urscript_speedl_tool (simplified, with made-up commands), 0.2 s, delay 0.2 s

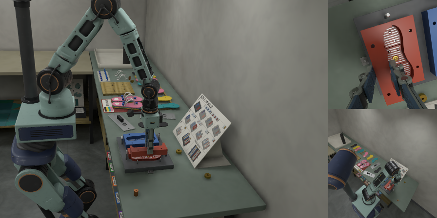R -9 719 1169, 3 100 7, -25 -6 97, 29. Base. Camera 1559, 3 41 91, 100 -8 0

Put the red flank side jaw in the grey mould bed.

speedl(in_tool([0.001, -0.002, 0.009, 0.00, 0.00, 0.00]), a=5)
rq_move(223)
set_base([0.000, 0.000, 0.00])
